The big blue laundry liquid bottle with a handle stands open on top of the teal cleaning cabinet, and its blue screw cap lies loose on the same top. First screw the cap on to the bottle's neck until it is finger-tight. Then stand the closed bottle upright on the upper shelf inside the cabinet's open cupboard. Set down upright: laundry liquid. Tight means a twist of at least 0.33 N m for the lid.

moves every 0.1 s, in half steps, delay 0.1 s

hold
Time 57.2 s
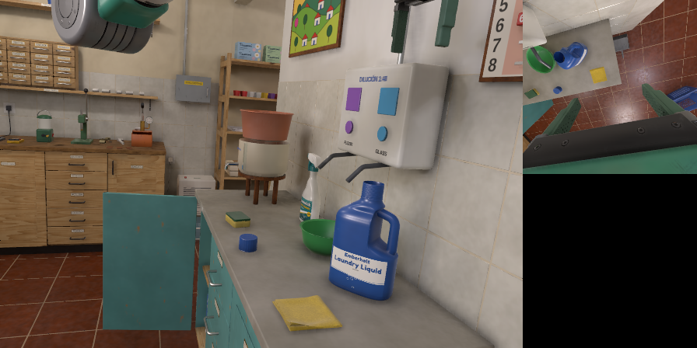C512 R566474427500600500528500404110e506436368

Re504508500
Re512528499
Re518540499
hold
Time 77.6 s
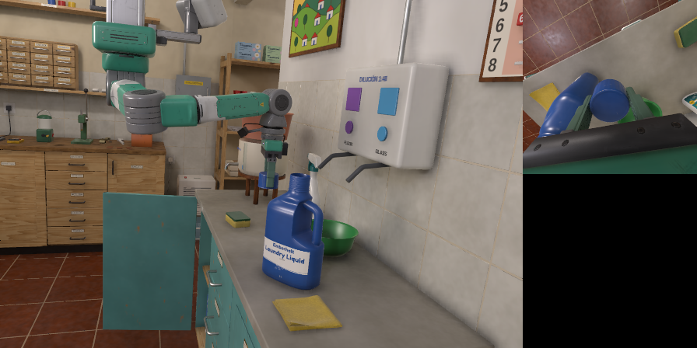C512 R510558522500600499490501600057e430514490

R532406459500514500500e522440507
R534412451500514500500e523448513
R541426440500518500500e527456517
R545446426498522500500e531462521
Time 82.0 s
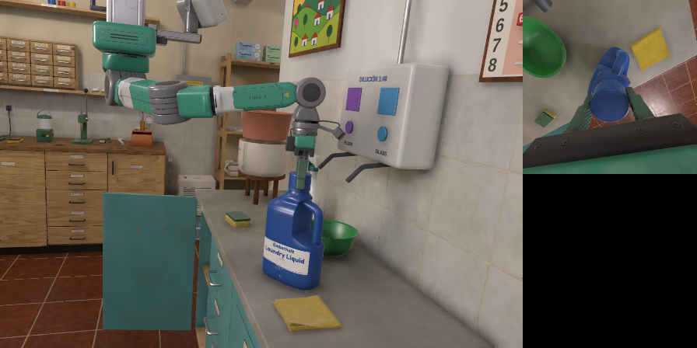C512 R528553492500600500487500401057e443507498

R500526500498614500500
R500526500498616500500e500522504
R500526500498616500500e500514502
R500528500498616500500
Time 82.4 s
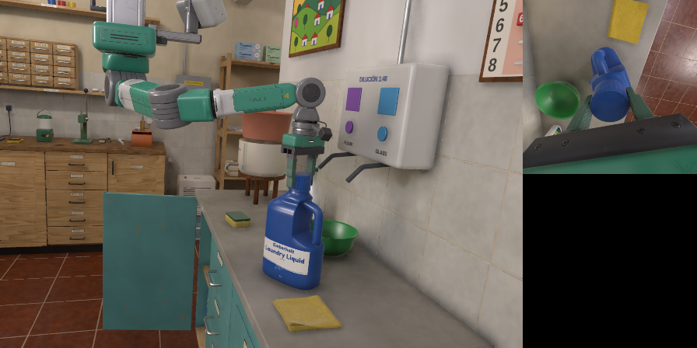C512 R528553492500600500419500442057e443509498

R500528500500616500500
R500526500500612500500
R500526500498588500500e498516502
R498526500500560500500
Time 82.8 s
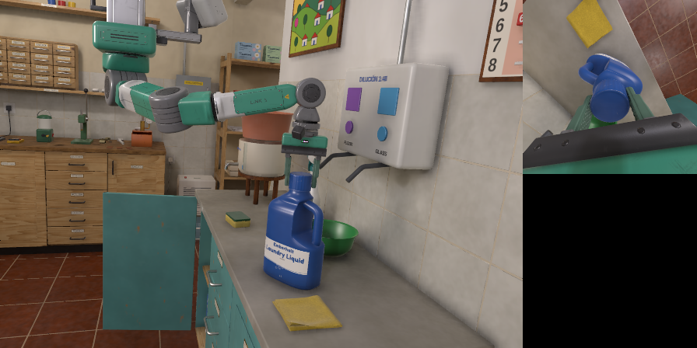C512 R529553492500600500401500515057e443512499

R494526500500530500500
R496526502500514500500
R496526502
hold
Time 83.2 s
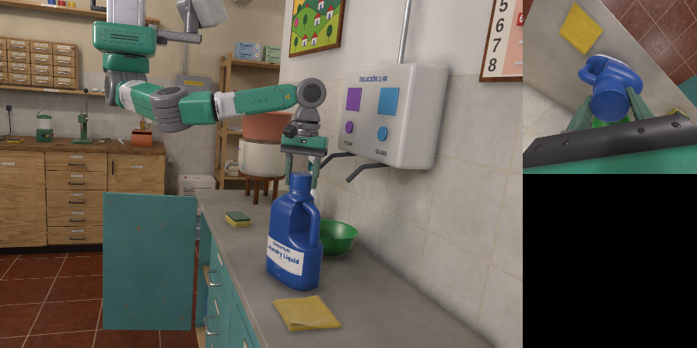C512 R529553492500600500405500532057e444511499

hold
R496514502
R496504502500504500538
R496502502
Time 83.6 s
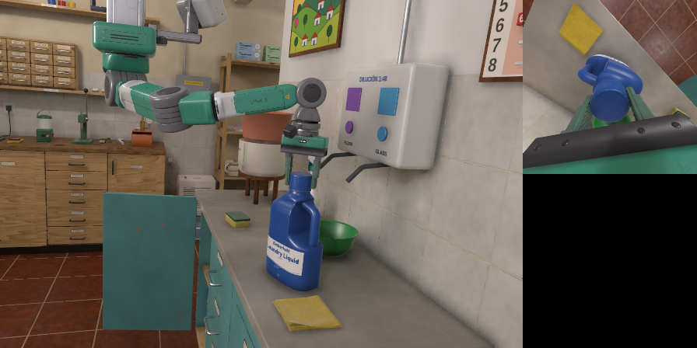C512 R529553492500600500406500533059e444511499

hold
hold
R500498500500498500500
R500490500500482500500
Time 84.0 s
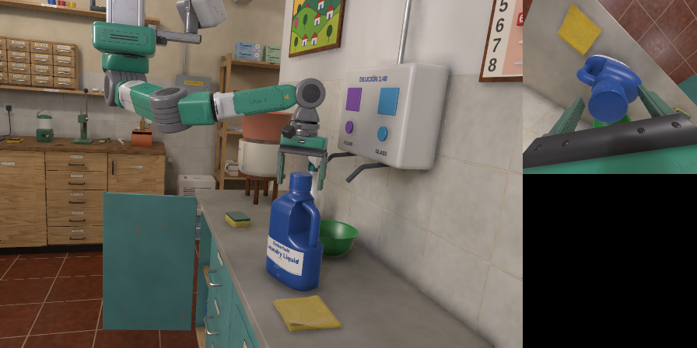C512 R528554492500600500406500534095e444512499

R500484500500464498500
R502488502502434496500
R502496502504408492500e484494489
R504500504507396482500
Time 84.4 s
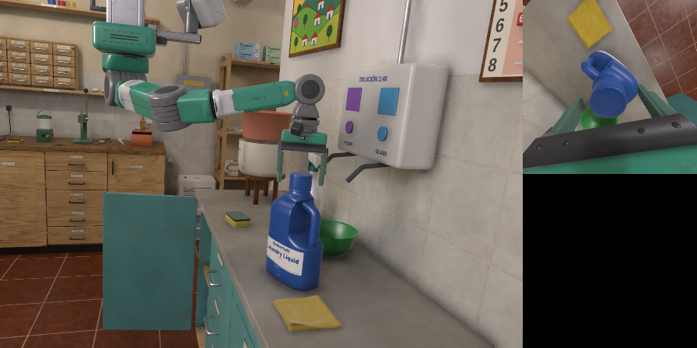C512 R529551492502600501400502500095e443511498

R504500502507394474500
R506500504508398464500
R508498506508400456500e453534476
R508498506504402450500e449538478
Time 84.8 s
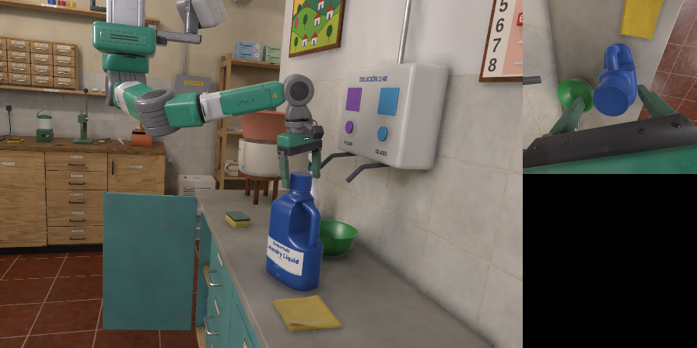C512 R530551493518598513429522433095e437514494

R510496506498402444500e451546484
R508498506493404438500e452552488
R508496506489408431500
R508494506485418427500
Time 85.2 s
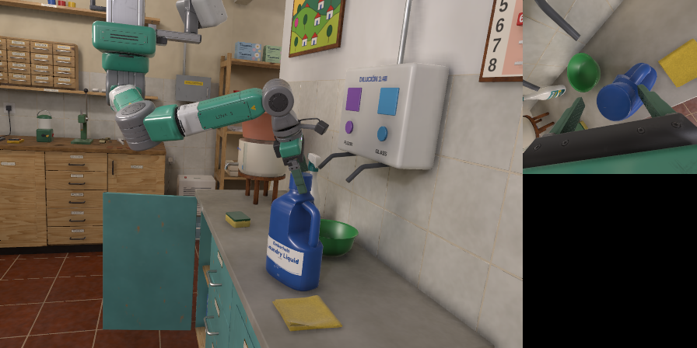C512 R531550495541586532501534406095e427522491

R508494506483428423500
R506498502489446425500
R506500502499462428500
R504502500511478436500e475576531
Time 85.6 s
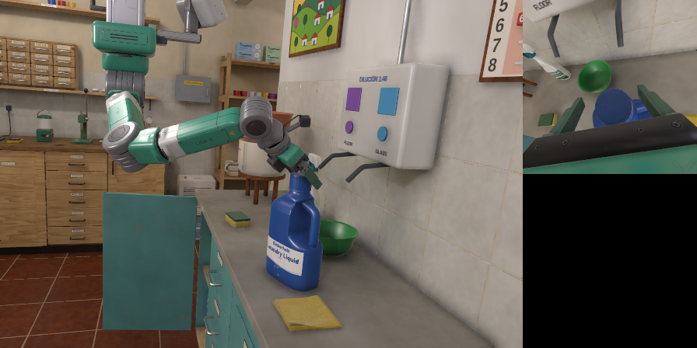C512 R533549495562562549556510417095e419537493

R502504500522490445500
R500504498530498453500
R500504498532500459500
R500504498525500467500
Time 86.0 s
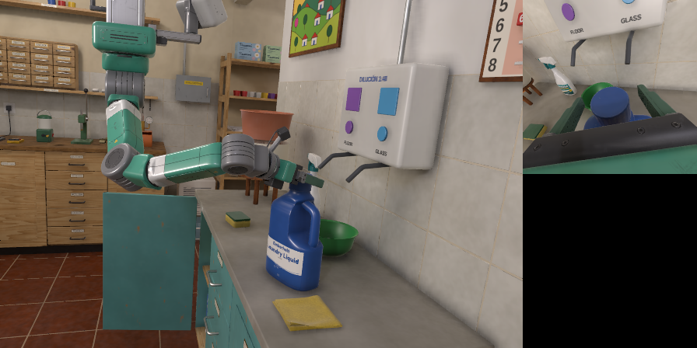C512 R533549495575527560563499422095e415552500

R502504498519500477500
R500502500
R500500500
hold
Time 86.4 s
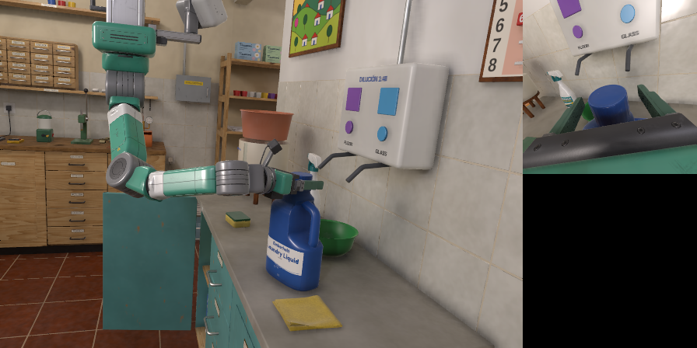C512 R533550495578509562563499422095e416558505

hold
R504502504500500500495
R506502506500500500460
R506502504500500500460
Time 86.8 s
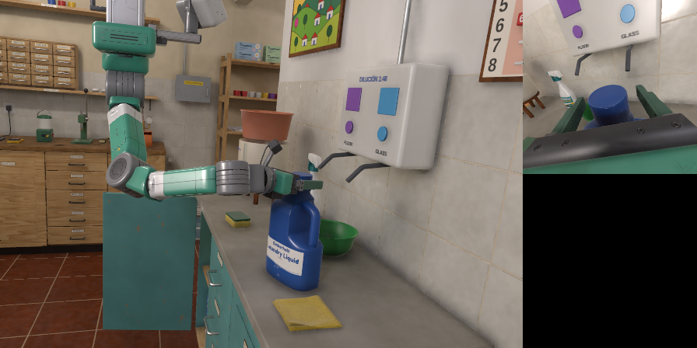C512 R533550495578509562563499422080e416558505

R502502500500500500460
R500502498500500500490
R500502500500500500490
R500502500500500500490
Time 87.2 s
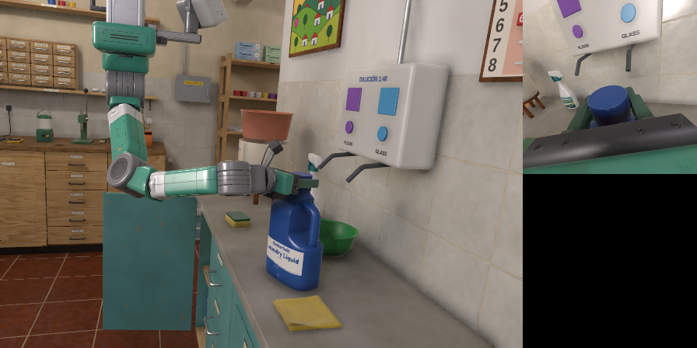C512 R534550496578509562563500422057e417558506

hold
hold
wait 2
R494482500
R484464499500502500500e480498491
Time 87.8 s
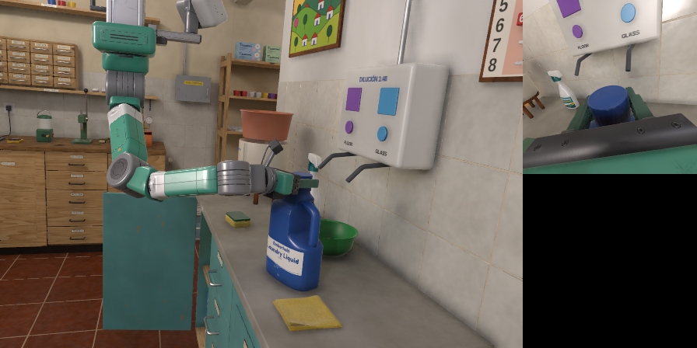C512 R534550496578509562563500422057e416558506

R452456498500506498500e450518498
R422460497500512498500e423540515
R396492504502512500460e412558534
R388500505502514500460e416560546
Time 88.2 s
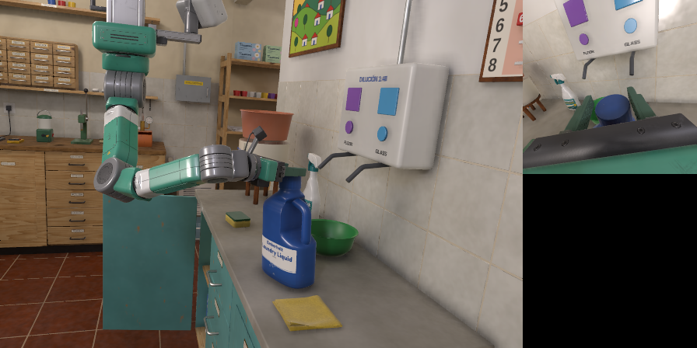C512 R522543496581509557558499418062e407562506

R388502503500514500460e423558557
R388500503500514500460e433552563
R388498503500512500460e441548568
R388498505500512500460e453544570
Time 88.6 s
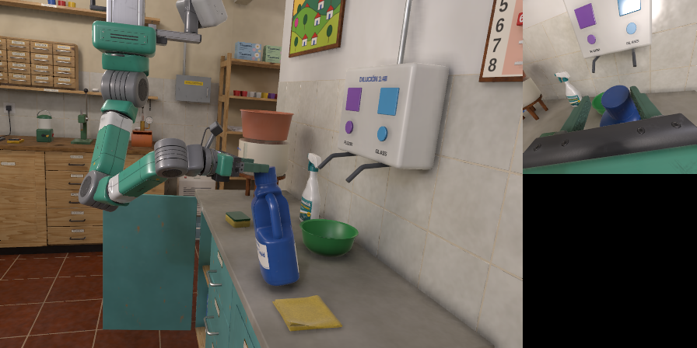C512 R499542496587509548548499412072e391574517

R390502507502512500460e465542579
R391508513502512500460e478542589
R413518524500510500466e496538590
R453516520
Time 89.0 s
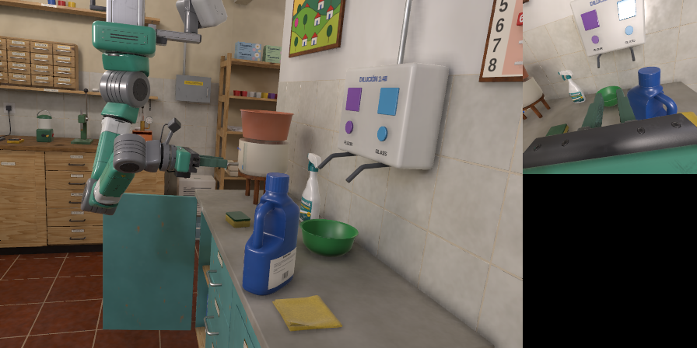C512 R477543498592508539539499408014e383583534

hold
hold
R514502493500508500540
R533504485500520500540
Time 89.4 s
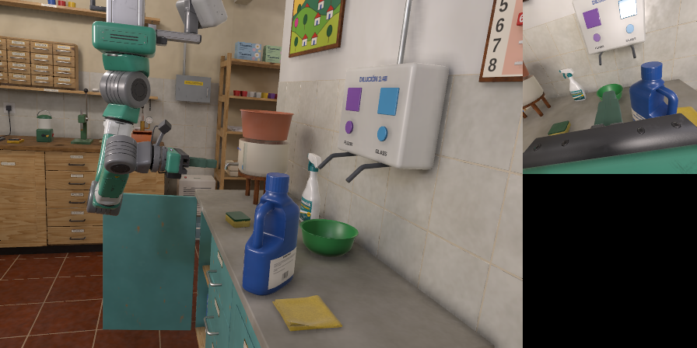C512 R473545499592509538538499407000e384586541

R557508476500530500540
R571510469500540500540
R584512464500546500540
R586512462502548500525
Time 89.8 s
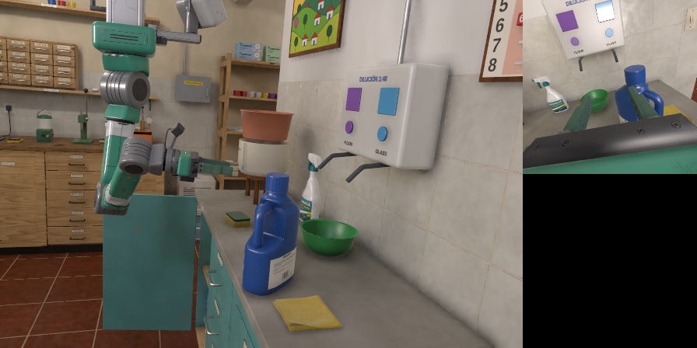C512 R486546494598509515515499401076e387588545

R582512459500548500500
R572510465500544500500
R555508474500536500500
R535504483500524500500
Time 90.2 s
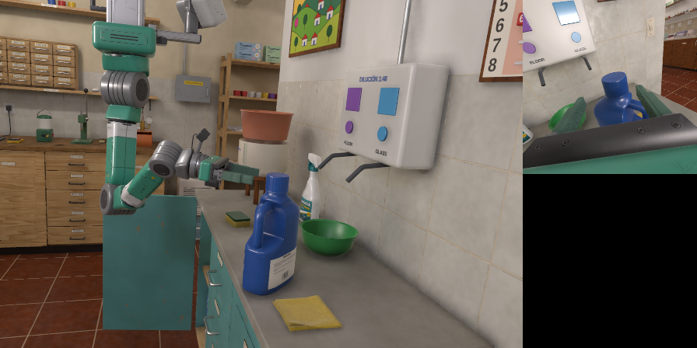C512 R502548487599509485485500401090e392588548

R518504493500514500500
hold
hold
R500500500
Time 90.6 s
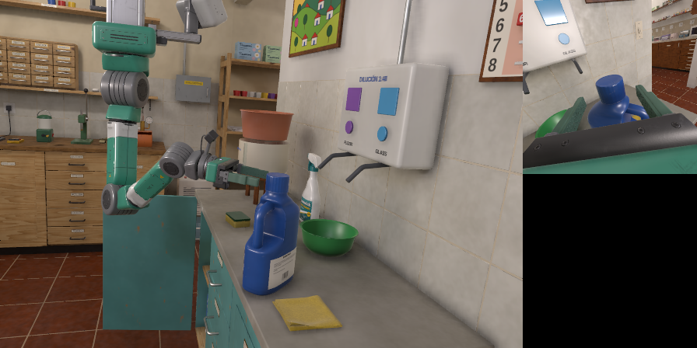C512 R505549485597509477477500403090e393588549

hold
R510500496
R526502491e495492466
R543504486
R553506482
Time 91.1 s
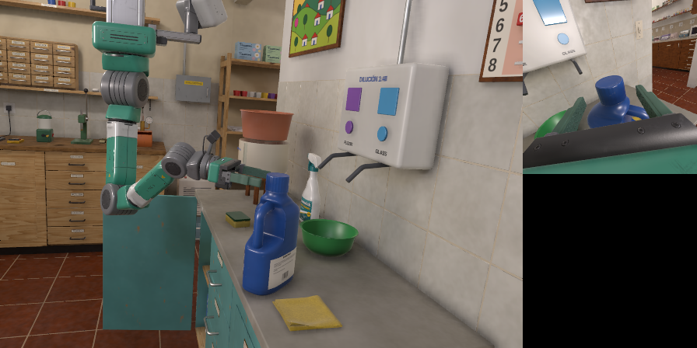C512 R507549485597509477477500403090e393588546

R555504484
R547504486
R530502491
R514502497
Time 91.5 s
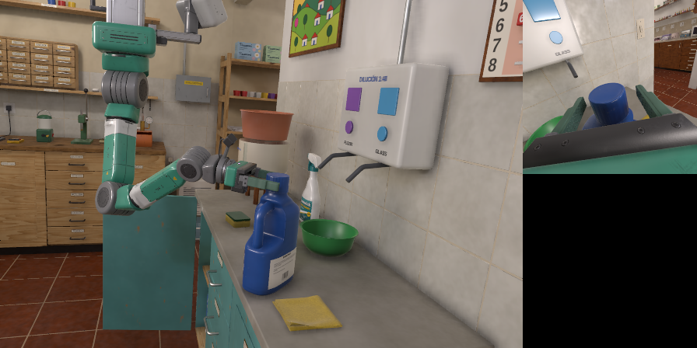C512 R518550481597509477477500403090e395584536

R502500498
hold
R500500500500500500460
R500500500500500500460
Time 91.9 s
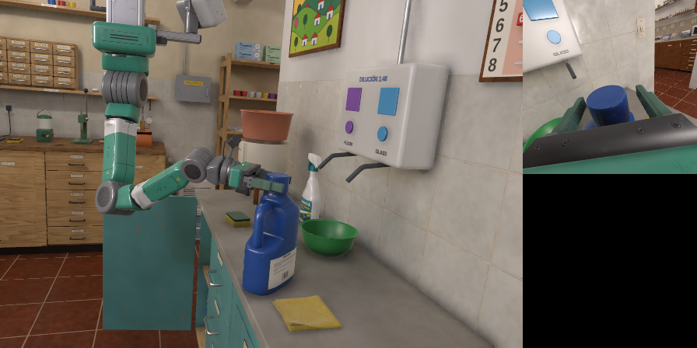C512 R520550481597509477477500403090e396583534

R500500500500500500460
R500500500500500500460
R498500498500500500490
R498500498500500500490
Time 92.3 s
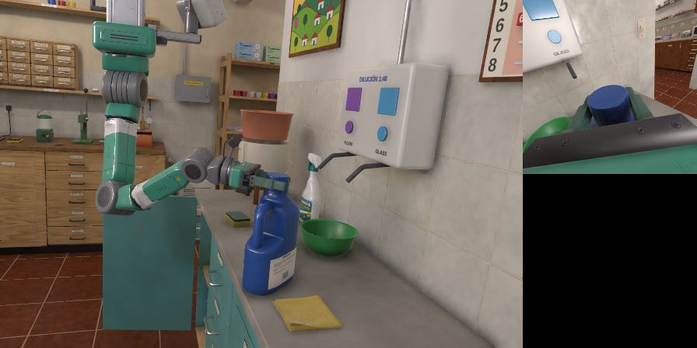C512 R520550481597509477477500403056e396583534

R498500498500500500490
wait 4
R498488496
R498474496
R498464498
R502460498
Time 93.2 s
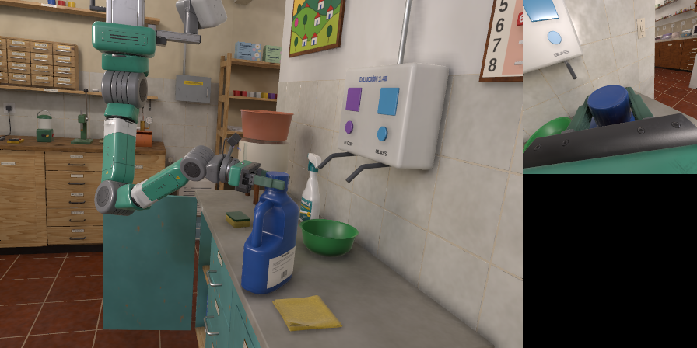C512 R519548481597509477477500403056e396583533

R502468500
hold
hold
hold
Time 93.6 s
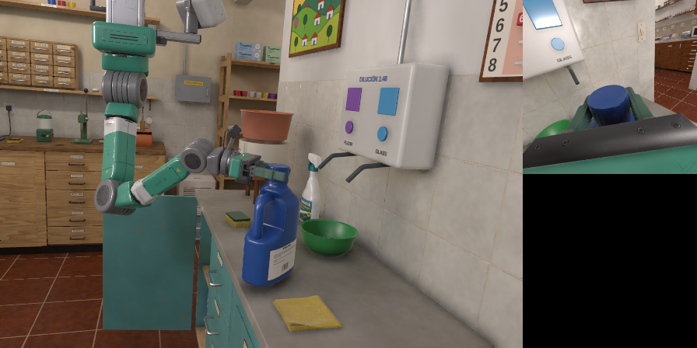C512 R519544481597509477477500403056e397582531

hold
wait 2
R504492496
hold
hold
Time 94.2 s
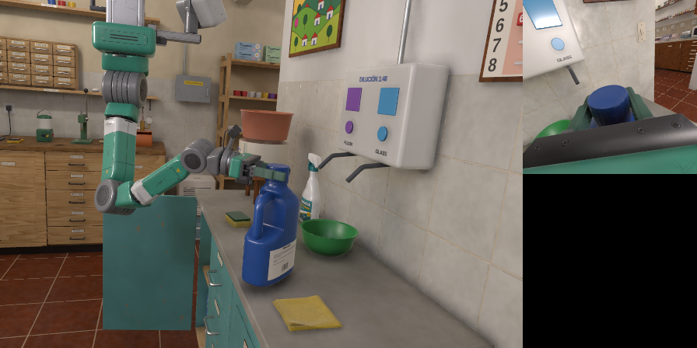C512 R519544481597509477477500403056e397582531

hold
hold
hold
hold
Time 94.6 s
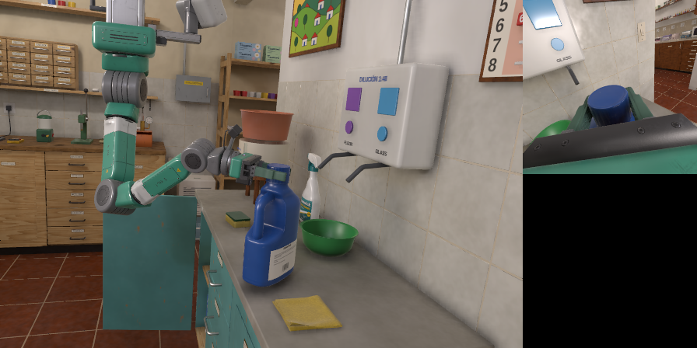C512 R520544481597509477477500403056e397582531

R480494505500496500500
R455494512500490500500
R425496521502484500500e461516532
R407494526500478500500
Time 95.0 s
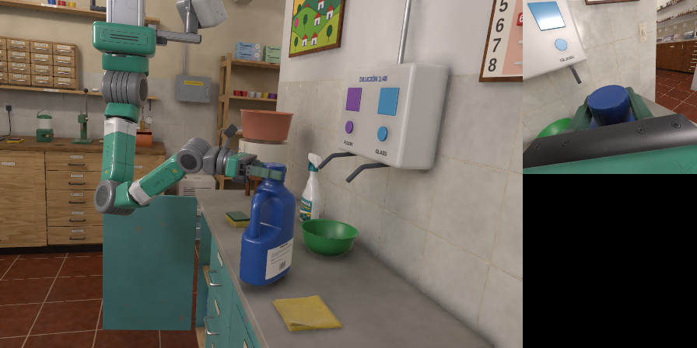C512 R515544482598509480480500402056e395583533

R395492530500474500500
R390494533500472500500
R390492533500472498500
R390494535500472498500
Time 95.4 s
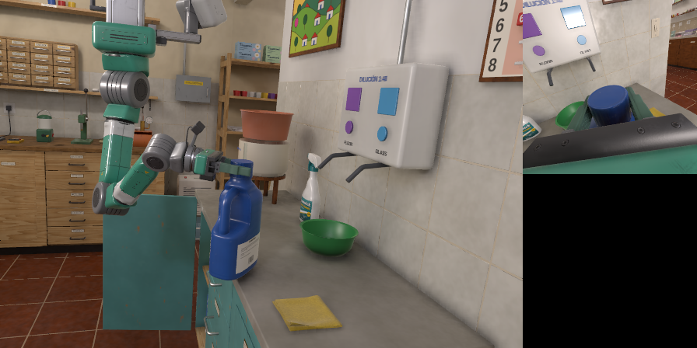C512 R494544488599510496496500400056e388587544

R392502541500474498500
R398514552500474500500
R415528566500478500500
R433540577500482498500
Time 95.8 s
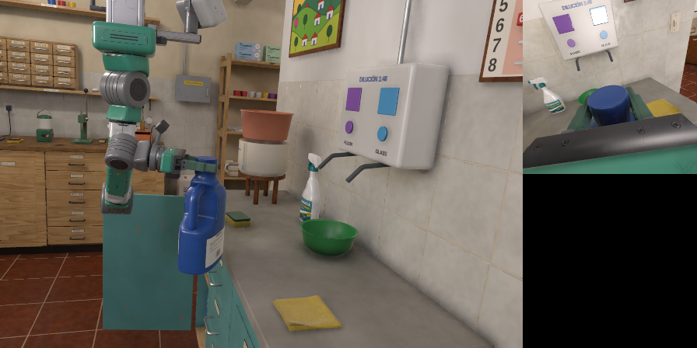C512 R471546496599509513513500401056e389590555

R454554586500486498500e557500615
R468562591502490498500e549490622
R476566593502492498500e529484623
R478568593502492498500e505480618
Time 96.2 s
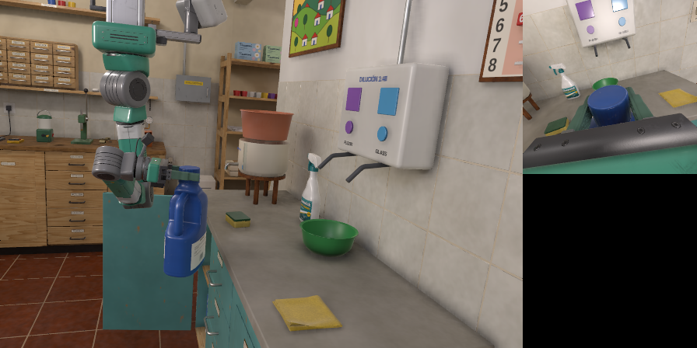C512 R460557512597509521521499402056e400590578

R478570593502492500500e481476611
R476570593e461470604
R476570593500492502500e446466600
R476568593e434460589
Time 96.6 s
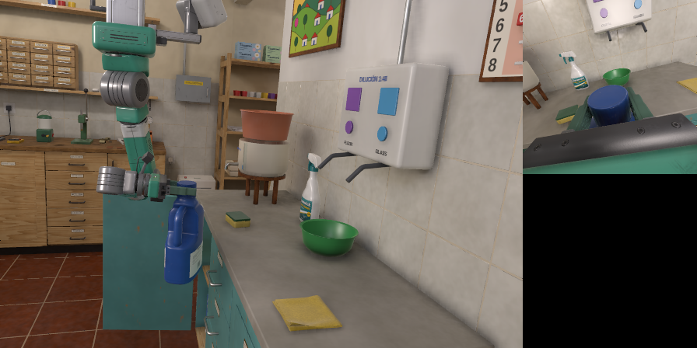C512 R455572531597508524524499403056e397584601

R476566589502494500500e422456581
R474566589502494500500e429454571
R474566589502494500500
R476566589500496500500
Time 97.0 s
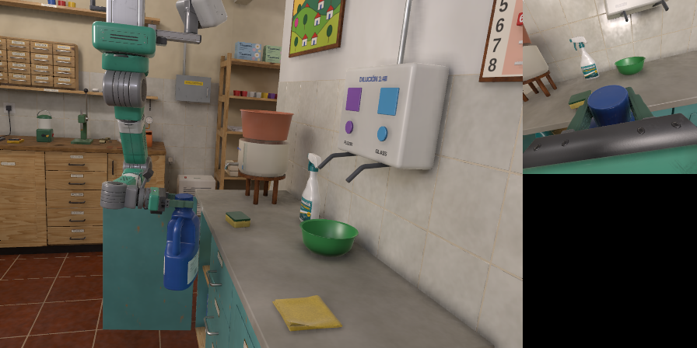C512 R450587549596509528528500404056e383575619

R476566589500496500500
R476566589500494500500e488460544
R476566589502494500500e490464536
R476566589500494500500e489468530
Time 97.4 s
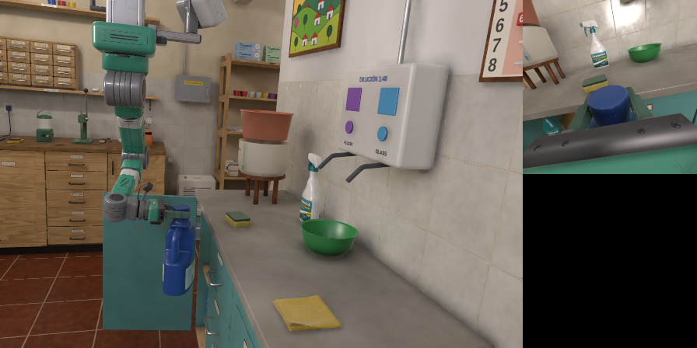C512 R444602568595509531531500405056e378566630

R474566591e487472523
R474566589502494502500e487476519
R476564591502494502500e487482513
R476562591502492500500e486486507
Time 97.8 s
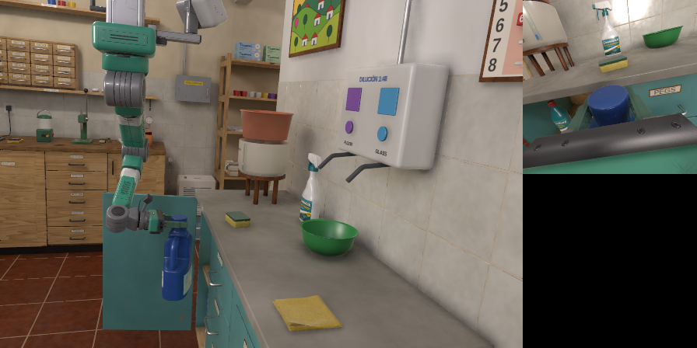C512 R439617586594509534534499406056e376560635

R476560595500492500500e484490505
R476556597500490500500e484492501
R476554599500488502500e484496499
R476550601500486502500e484500497
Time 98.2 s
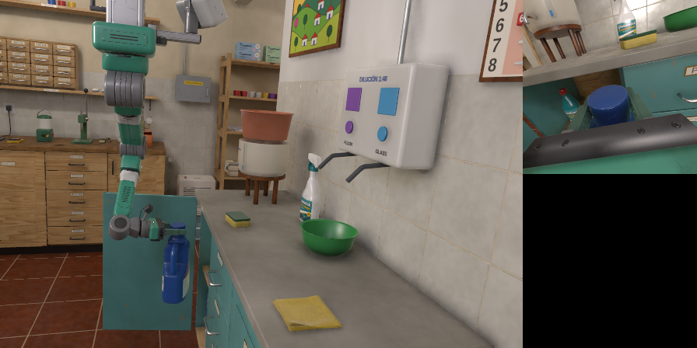C512 R434631605592508538539499408056e373558636

R476546601500484500500e484502495
R478540597500484500500e486504493
R483526577502486500500
R488516554500490502500
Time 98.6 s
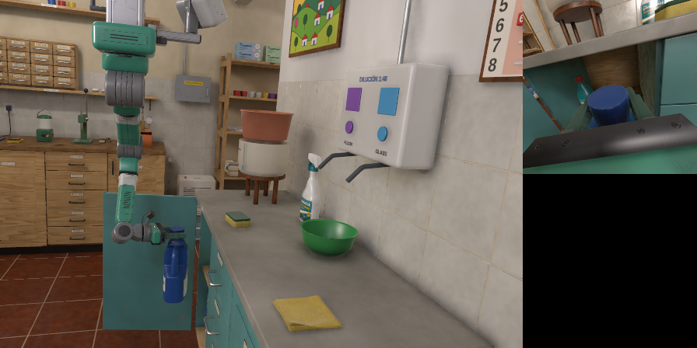C512 R429641626588508547547499412056e371559635

R493504526
R498498510
R500494502500498500500
hold
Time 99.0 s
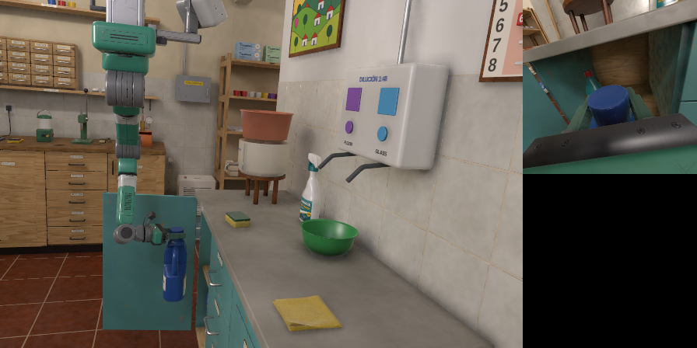C512 R427644633586509551551500414056e369559635

hold
hold
R522494507
R543494514
